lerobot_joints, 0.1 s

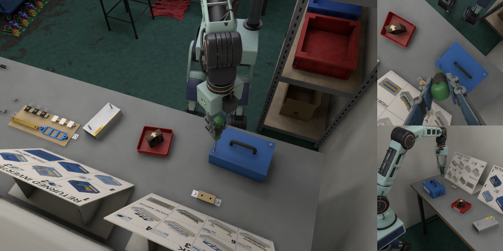R joints 14 31 28 72 -14 80 -30, 582 43 246, 1 1 -100, -69 72 0, 30. Torso joints 280. Base. Camera 976 63 875, -52 -14 -84, -18 98 -5
{"j1.pos": 13.6, "j2.pos": 30.7, "j3.pos": 28.4, "j4.pos": 72.0, "j5.pos": -13.9, "j6.pos": 80.3, "j7.pos": -30.0, "grip.pos": 22, "t1.pos": 279.8, "forward.pos": 0.0, "left.pos": 0.0, "turn_left.pos": 0.0}

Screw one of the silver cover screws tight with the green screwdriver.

{"j1.pos": 10.3, "j2.pos": 30.3, "j3.pos": 22.8, "j4.pos": 71.9, "j5.pos": -11.0, "j6.pos": 79.8, "j7.pos": -3.3, "grip.pos": 0, "t1.pos": 279.5, "forward.pos": -0.2, "left.pos": -0.2, "turn_left.pos": 0.0}
